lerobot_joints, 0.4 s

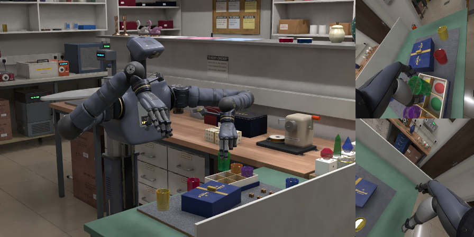R joints 84 55 -45 103 69 -102 36, 548 -308 356, 0 0 -100, 100 0 0, 96, tips 15 -12 123, 21 106 124, 4 106 125, -13 107 122, -28 104 102. L joints 82 57 -81 126 72 -60 25, 459 127 162, 1 0 -100, -69 72 -1, 45, tips 15 -14 124, 24 -74 125, 7 -74 125, -10 -42 56, -22 -42 52. Torso joints 699. Base. Camera 1796 -1343 737, -73 66 -21, 67 74 -1
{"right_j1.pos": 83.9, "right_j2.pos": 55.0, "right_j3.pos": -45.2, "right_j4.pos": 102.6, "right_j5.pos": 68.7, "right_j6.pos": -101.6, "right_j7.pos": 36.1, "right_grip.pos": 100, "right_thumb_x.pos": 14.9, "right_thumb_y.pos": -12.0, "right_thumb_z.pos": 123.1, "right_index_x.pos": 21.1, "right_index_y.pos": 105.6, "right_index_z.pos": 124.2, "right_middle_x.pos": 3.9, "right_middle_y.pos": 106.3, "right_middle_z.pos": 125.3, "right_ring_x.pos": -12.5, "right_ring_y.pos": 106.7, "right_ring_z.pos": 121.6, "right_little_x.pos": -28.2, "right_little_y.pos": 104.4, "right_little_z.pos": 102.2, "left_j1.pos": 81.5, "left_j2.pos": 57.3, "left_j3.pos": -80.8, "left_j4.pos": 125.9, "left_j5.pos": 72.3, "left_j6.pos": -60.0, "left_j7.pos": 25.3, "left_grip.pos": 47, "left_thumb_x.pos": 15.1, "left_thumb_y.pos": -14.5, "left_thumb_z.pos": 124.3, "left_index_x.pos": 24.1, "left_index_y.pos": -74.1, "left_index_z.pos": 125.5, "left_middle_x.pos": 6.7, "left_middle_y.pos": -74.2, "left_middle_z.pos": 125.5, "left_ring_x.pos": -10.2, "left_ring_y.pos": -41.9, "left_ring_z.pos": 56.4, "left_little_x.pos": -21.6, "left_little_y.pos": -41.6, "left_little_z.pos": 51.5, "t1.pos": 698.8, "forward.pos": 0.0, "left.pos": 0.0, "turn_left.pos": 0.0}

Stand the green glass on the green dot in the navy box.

{"right_j1.pos": 83.9, "right_j2.pos": 55.0, "right_j3.pos": -45.2, "right_j4.pos": 102.4, "right_j5.pos": 68.6, "right_j6.pos": -101.5, "right_j7.pos": 35.9, "right_grip.pos": 100, "right_thumb_x.pos": 14.9, "right_thumb_y.pos": -12.0, "right_thumb_z.pos": 123.1, "right_index_x.pos": 21.1, "right_index_y.pos": 105.6, "right_index_z.pos": 124.2, "right_middle_x.pos": 3.9, "right_middle_y.pos": 106.3, "right_middle_z.pos": 125.3, "right_ring_x.pos": -12.6, "right_ring_y.pos": 106.7, "right_ring_z.pos": 121.6, "right_little_x.pos": -28.2, "right_little_y.pos": 104.3, "right_little_z.pos": 102.2, "left_j1.pos": 77.5, "left_j2.pos": 66.4, "left_j3.pos": -81.3, "left_j4.pos": 129.5, "left_j5.pos": 73.2, "left_j6.pos": -55.6, "left_j7.pos": 18.5, "left_grip.pos": 31, "left_thumb_x.pos": 16.1, "left_thumb_y.pos": -27.2, "left_thumb_z.pos": 123.3, "left_index_x.pos": 23.6, "left_index_y.pos": -67.8, "left_index_z.pos": 124.5, "left_middle_x.pos": 6.5, "left_middle_y.pos": -67.7, "left_middle_z.pos": 124.0, "left_ring_x.pos": -10.4, "left_ring_y.pos": -42.1, "left_ring_z.pos": 56.2, "left_little_x.pos": -21.2, "left_little_y.pos": -41.6, "left_little_z.pos": 51.4, "t1.pos": 698.6, "forward.pos": 0.0, "left.pos": 0.0, "turn_left.pos": 0.0}
